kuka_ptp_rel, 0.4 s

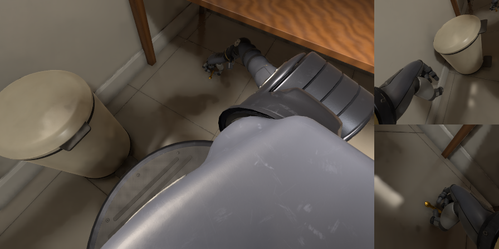R joints 7 44 12 50 78 -58 -72, 446 -585 11, 0 0 -100, 93 36 0, 8, tips 18 30 107, 18 63 108, 6 43 75, -10 40 66, -21 39 60. L joints 64 94 -48 129 100 -64 3, 400 315 414, 0 0 -100, -82 57 0, 10, tips 15 -29 124, 15 -64 125, 7 -44 74, -10 -40 66, -21 -39 60. Torso joints 31. Base. Head -45 65. Camera 93 -43 720, 30 -30 -91, -71 -71 0

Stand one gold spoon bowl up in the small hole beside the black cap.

R: PTP_REL {A1 0.92, A2 -0.30, A3 -0.18, A4 -1.78, A5 0.11, A6 0.17, A7 -1.37}
R: GRIP(8.2)
L: PTP_REL {A1 0.01, A2 -0.04, A3 0.02, A4 0.00, A5 -0.03, A6 -0.05, A7 0.03}
L: GRIP(9.8)
